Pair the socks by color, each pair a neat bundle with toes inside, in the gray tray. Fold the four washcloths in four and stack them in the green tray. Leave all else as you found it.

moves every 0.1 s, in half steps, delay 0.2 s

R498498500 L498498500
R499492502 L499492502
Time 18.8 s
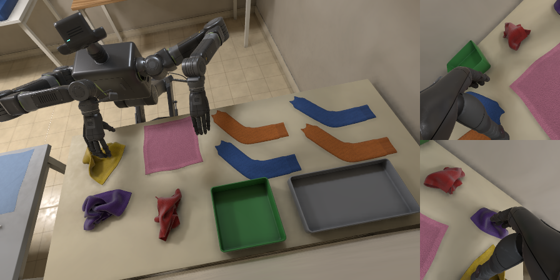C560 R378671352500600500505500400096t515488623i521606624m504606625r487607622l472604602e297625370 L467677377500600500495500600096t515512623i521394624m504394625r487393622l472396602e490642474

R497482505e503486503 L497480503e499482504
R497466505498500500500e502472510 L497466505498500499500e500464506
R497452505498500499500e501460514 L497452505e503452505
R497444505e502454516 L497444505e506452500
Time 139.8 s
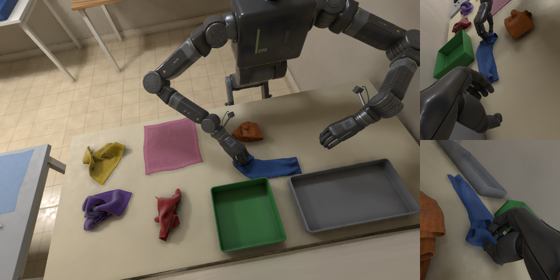C560 R513718350526593475566464435003t518544621i522562626m504562626r487555622l472557609e422660419 L602694357500600500597500525042t515481624i521425625m504425625r487424622l472422609e670643423

R512462491514492515500t501522489
R512464491515492517500i498481493
R514466488515488521500
R517470485516484523500
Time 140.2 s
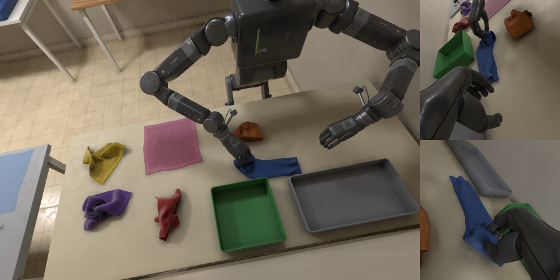C560 R514712348518597484572476435003t518544621i522562626m503562626r487555622l472557609e422653410 L602694357500600500597500525042t515481624i521425625m504425625r487424622l472422609e670643423

R520472483516482525500i498481493m501489496
R524476480516480525500l501499500
R526476479516480525500r500499499
R528480481516480525500t501524488i498480492
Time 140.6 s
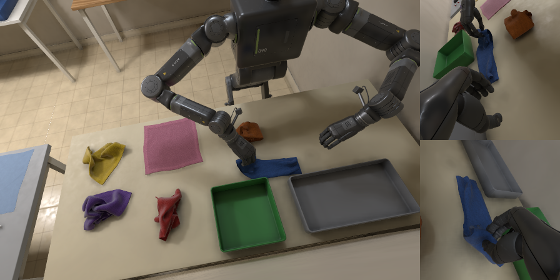C560 R517707346503600495581495441003t518543622i522561626m503561625r487555622l472557609e427651399 L602694357500600500597500525042t515481624i521425625m504425625r487424622l472422609e670643423

R529482483516482525500e560488436
R529488485515482525500r500499500
R533494490513480526500m501490496l500499500
R536500495511478526500
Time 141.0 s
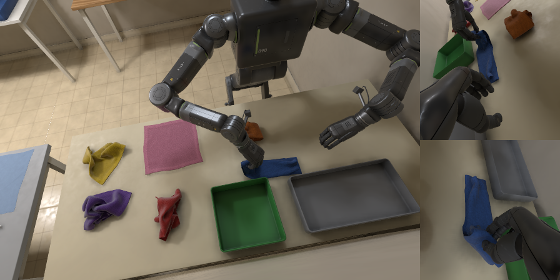C560 R522703342486599506587515454003t518543622i522561626m503560626r487554621l473556609e438650386 L602694357500600500597500525042t515481624i521425625m504425625r487424622l472422609e670643423

R541502498508478525500
R543504500507478527500
R546506501507478527500
R546508501507478527500m501490496
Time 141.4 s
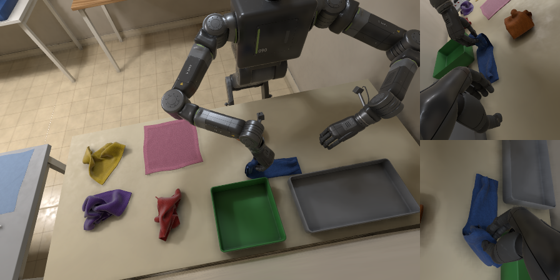C560 R528702340467594511588534469003t518543622i522561626m504559626r487553622l473555609e453648376 L602694357500600500597500525042t515481624i521425625m504425625r487424622l472422609e670643423

R542510502506478525500
R536510503506480523500
R532514504503482520500
R530520505502482516500
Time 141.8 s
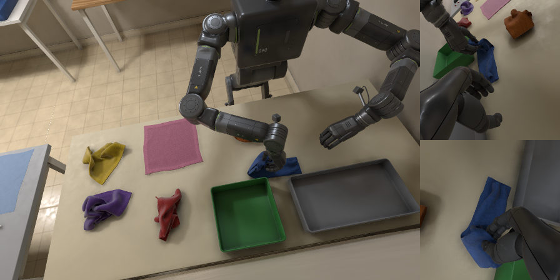C560 R536704340449585509584552484002t519542622i522561626m504559626r487553621l473555609e470647368 L603694357500600500597500525042t515481624i521425625m504425625r487424622l472422609e670643423

R528522503501482512500t500525487
R526522504501482512500
R522518505500486510500
R516516504500490508500
